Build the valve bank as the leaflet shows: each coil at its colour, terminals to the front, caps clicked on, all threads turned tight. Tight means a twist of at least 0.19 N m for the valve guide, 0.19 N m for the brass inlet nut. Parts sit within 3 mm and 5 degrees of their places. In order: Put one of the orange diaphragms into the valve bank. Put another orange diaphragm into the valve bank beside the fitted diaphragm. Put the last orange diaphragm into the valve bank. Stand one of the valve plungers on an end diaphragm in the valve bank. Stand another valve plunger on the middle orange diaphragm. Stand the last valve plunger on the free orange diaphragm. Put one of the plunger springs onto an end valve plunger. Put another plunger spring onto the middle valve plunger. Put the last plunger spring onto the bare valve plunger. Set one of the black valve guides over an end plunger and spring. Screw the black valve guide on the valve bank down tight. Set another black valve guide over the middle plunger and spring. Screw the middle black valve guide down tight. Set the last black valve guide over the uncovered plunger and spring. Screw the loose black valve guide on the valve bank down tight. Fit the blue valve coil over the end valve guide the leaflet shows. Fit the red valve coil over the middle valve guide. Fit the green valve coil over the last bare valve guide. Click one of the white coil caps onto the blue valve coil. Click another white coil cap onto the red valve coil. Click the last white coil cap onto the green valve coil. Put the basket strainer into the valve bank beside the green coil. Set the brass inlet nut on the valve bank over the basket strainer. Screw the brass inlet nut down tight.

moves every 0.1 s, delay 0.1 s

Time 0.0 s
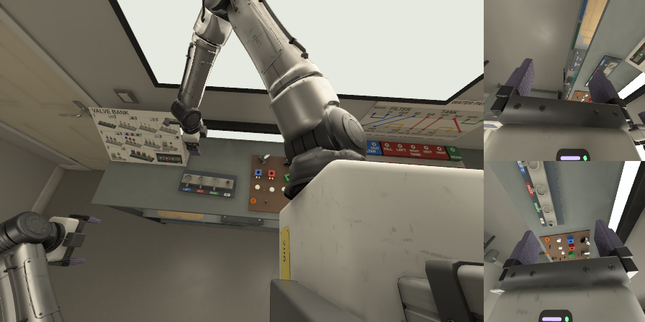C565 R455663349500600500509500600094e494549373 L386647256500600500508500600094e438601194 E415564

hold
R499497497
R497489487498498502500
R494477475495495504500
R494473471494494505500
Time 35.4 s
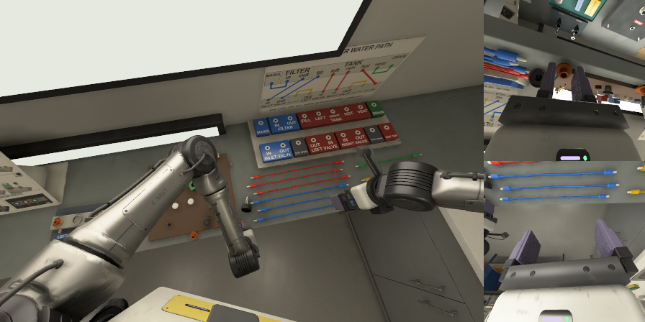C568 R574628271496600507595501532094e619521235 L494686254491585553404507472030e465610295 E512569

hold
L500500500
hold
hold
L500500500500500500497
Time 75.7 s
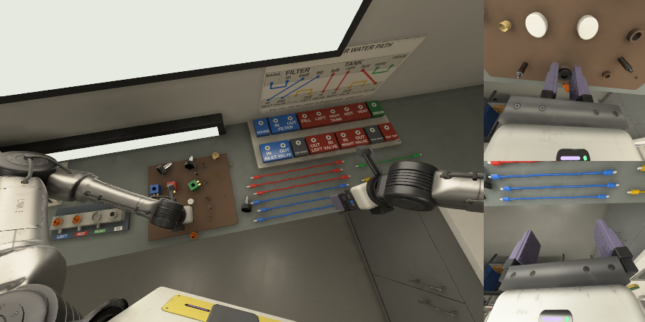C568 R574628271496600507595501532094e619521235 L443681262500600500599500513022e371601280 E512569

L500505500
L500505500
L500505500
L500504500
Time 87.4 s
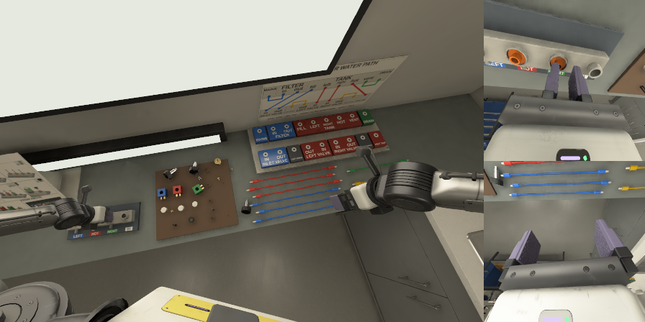C569 R577627270496600507595501532094e622520234 L367689262500600500599500513023e345568238 E512569

L560496495
L562498494
L562500493e511526528
L562501494
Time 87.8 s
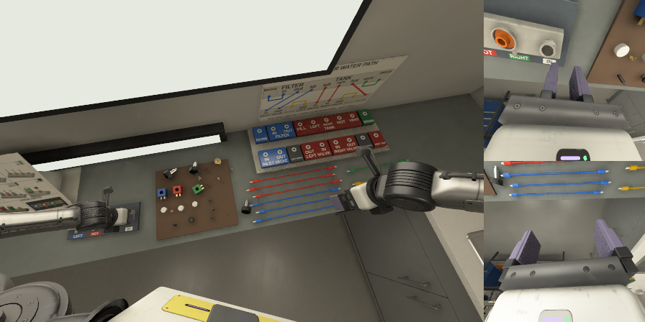C569 R577627270496600507595501532094e622520234 L390687260500600500599500513023e346574243 E512569

L561501496
L559503493
R500500500 L555504493
L541507496500500500500
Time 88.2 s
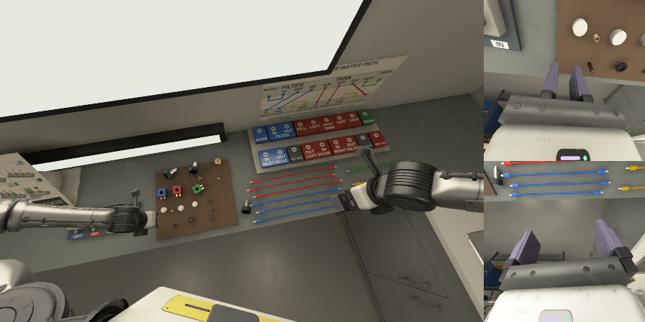C569 R577627271496600507595501532094e622520234 L413687257500600500599500513023e354587256 E512569

L527508498
L514507499
L508504499
hold
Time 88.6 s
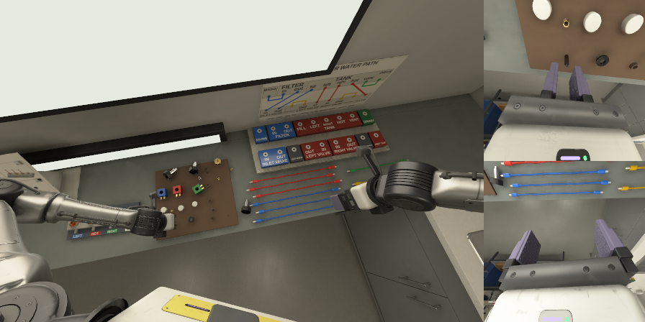C569 R577627271496600507595501532094e622520234 L428690256500600500599500513023e361597263 E512569

hold
L500500500
hold
L500502500
L500511500e505505504
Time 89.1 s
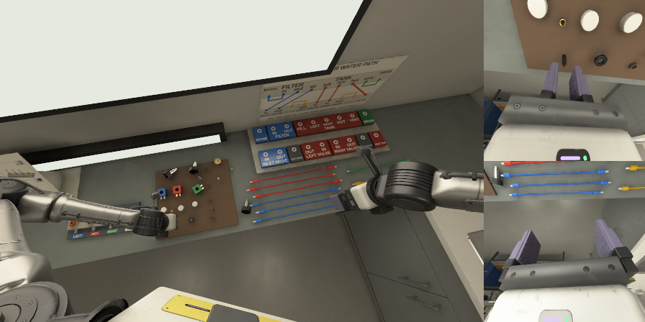C569 R577627271496600507595501532094e622520234 L429690255500600500599500513023e362598264 E512569

L500521500e509510506
L501525500
L500522500
L500513500
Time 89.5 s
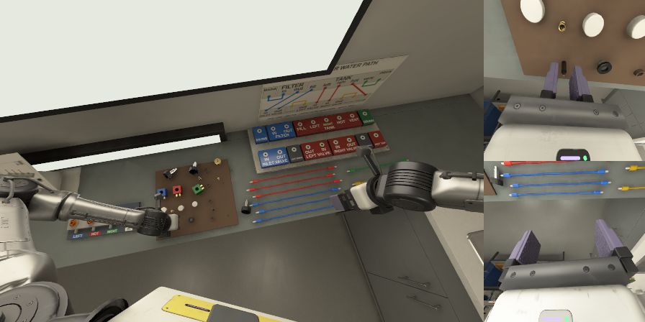C569 R577627271496600507595501532094e622520234 L429697256500600500599500513023e365602265 E512569

hold
hold
L499499500500500500497
hold
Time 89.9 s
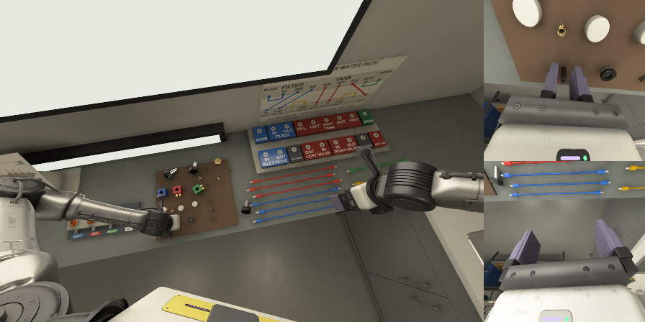C569 R577627271496600507595501532094e622520234 L430701256500600500599500513023e366604266 E512569

L500500500
L501500499500500500497
hold
L500500500500500500497
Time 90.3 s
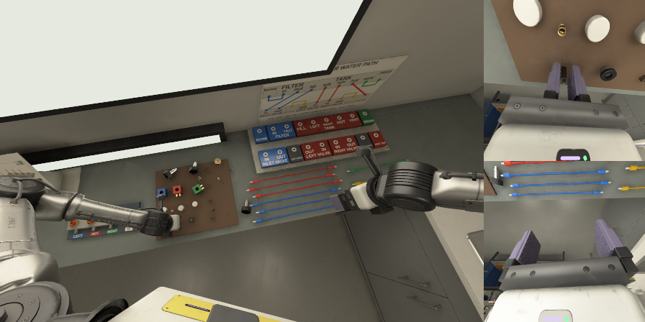C569 R577627271496600507595501532094e622520234 L429700255500600500599500513017e366604265 E512569

hold
L500500500500500500497
L500500500
L500500500500500500497
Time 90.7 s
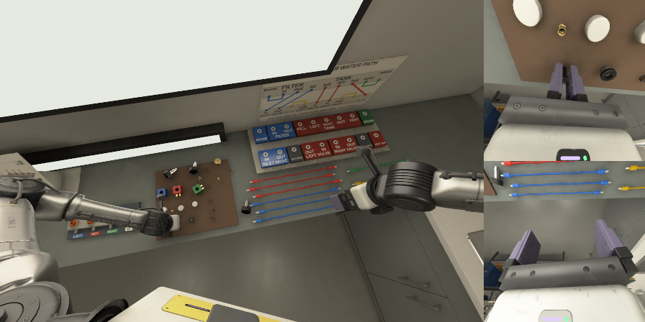C569 R577627271496600507595501532094e622520234 L429700255500600500599500513011e366604265 E512569

hold
hold
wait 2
L497489500
L490479500
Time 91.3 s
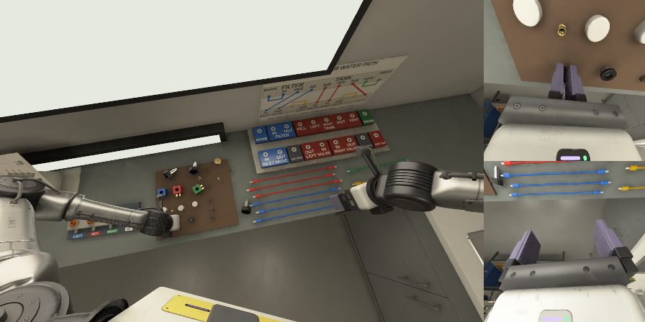C569 R577627271496600507595501532094e622520234 L429700255500600500599500513008e366604265 E512569

L472476501
L454480501
L440485500
L434489501
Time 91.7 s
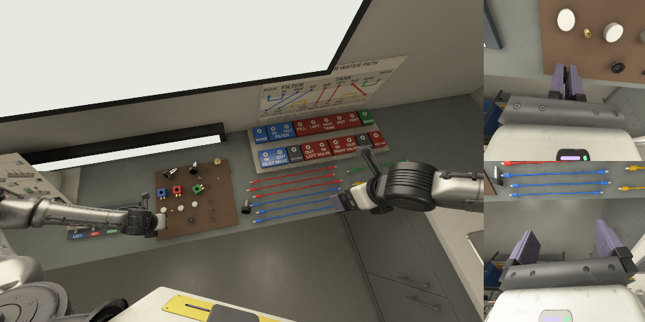C569 R577627271496600507595501532094e622520234 L416691256500600500599500513008e357593259 E512569

L432492501
L433493501
L433494501
L433495502
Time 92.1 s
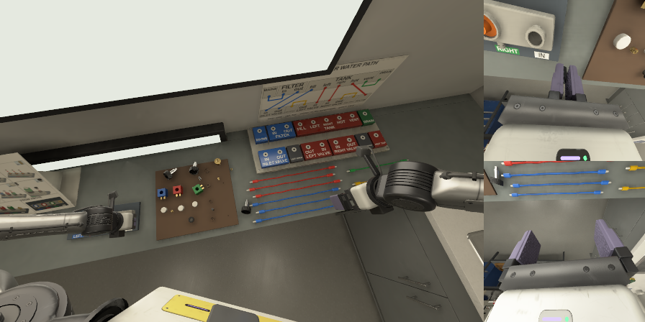C569 R577627271496600507595501532094e622520234 L392688256500600500599500513008e347575244 E512569

L433495501
L433495501e495480480
L432495501e497485484
L433495502e499489490
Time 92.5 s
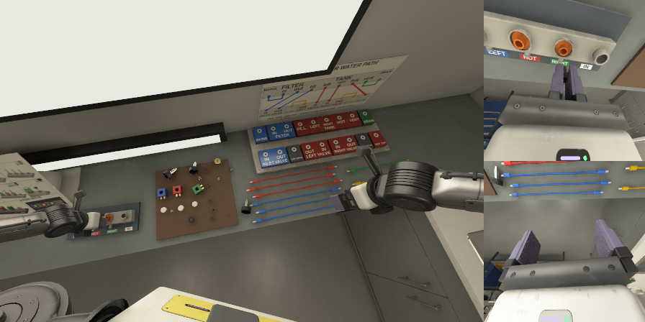C569 R577627271496600507595501532094e622520234 L360686257500600500599500513008e344564234 E512569

L437496501e499494495
L442499501e499501497
L455502501
L469505501
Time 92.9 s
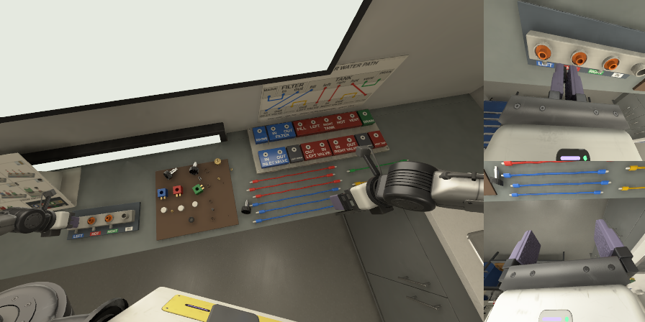C569 R577627271496600507595501532094e622520234 L335685258500600500599500513008e343562231 E512569

L482505500
L489504500
L494502500
L497502500
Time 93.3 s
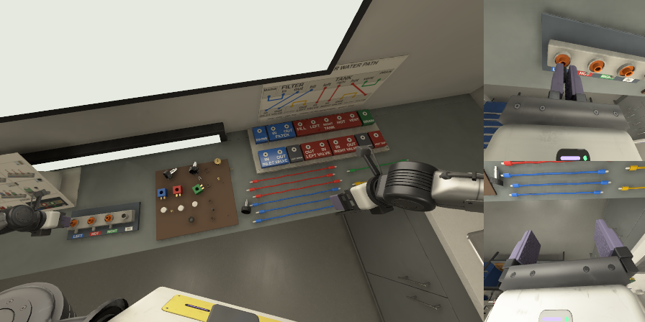C569 R577627271496600507595501532094e622520234 L328686258500600500599500513008e343564232 E512569

hold
hold
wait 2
L501502499
L501504499
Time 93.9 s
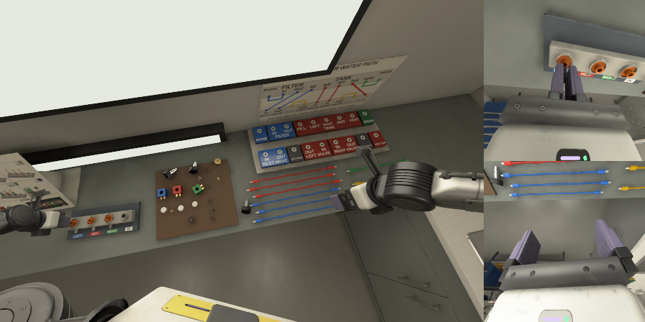C569 R577627271496600507595501532094e622520234 L327687258500600500599500513008e343565232 E512569

L501505500
L500505500
L500505500
L500505500
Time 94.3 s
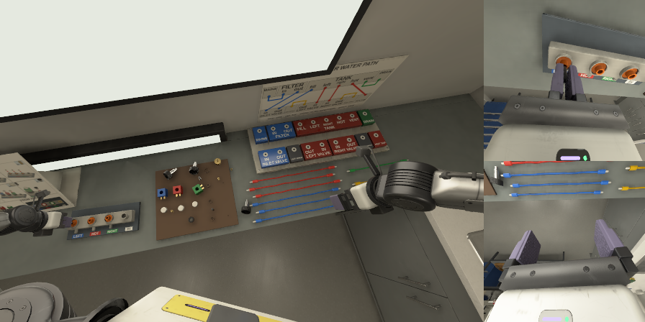C569 R577627271496600507595501532094e622520234 L328688258500600500599500513008e344566234 E512569

L500505500
L500506500
L500506501
L499505501
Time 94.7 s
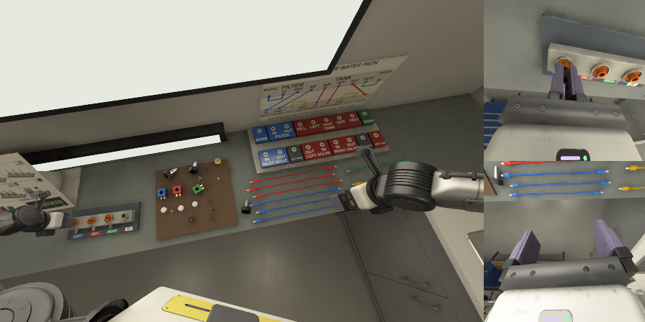C569 R577627271496600507595501532094e622520234 L327690258500600500599500513008e344568235 E512569

hold
hold
L500500500
L500500500500500500510
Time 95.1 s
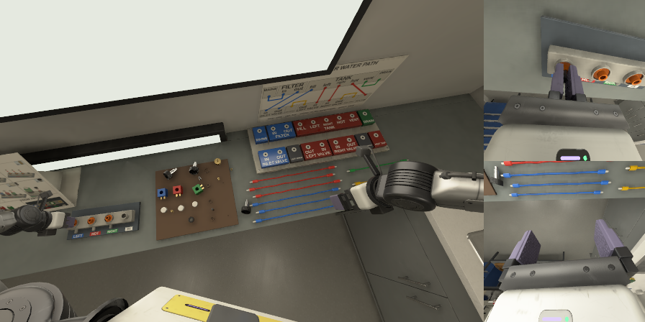C569 R577627271496600507595501532094e622520234 L327692258500600500599500513008e344569236 E512569

hold
L500500500
hold
hold
hold
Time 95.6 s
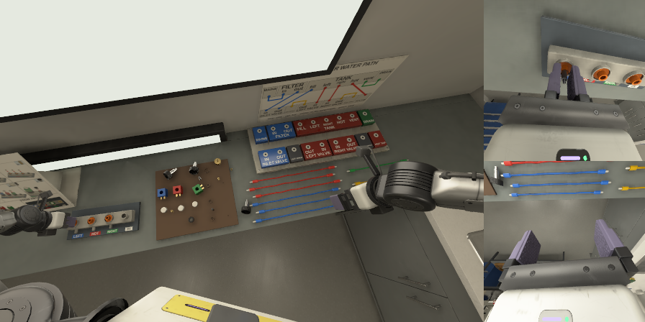C569 R577627271496600507595501532094e622520234 L327692258500600500599500513015e344569236 E512569

hold
hold
L500488500
L504477500
L519473501
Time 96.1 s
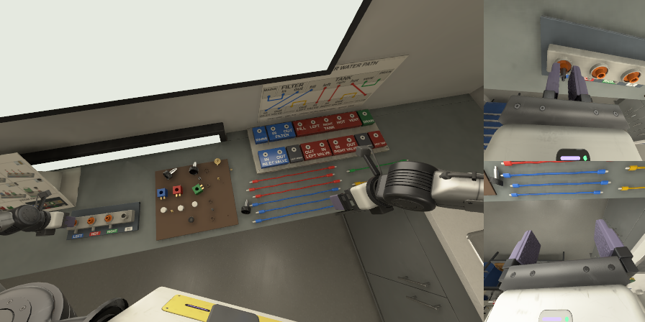C569 R577627271496600507595501532094e622520234 L327689258500600500599500513018e344568235 E512569

L539478504
L556486506
L564494507500500500505
L567500507
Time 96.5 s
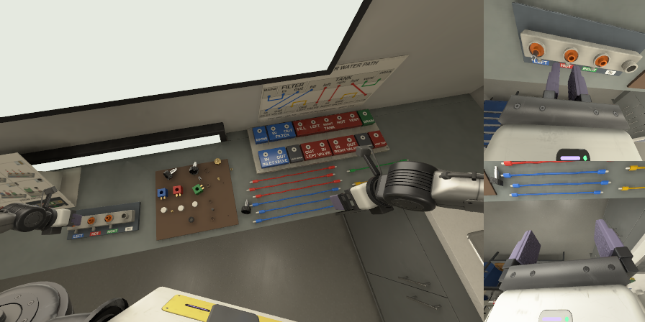C569 R577627271496600507595501532094e622520234 L345681259500600500599500513018e343559229 E512569

L568503508
L567503507
L567503507
L567504507
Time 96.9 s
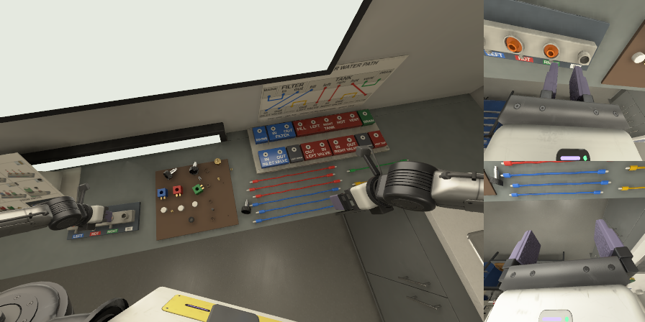C569 R577627271496600507595501532094e622520234 L369682262500600500599500513023e344563233 E512569

L568504507
L568504507
L568503507
L567503507e522537541
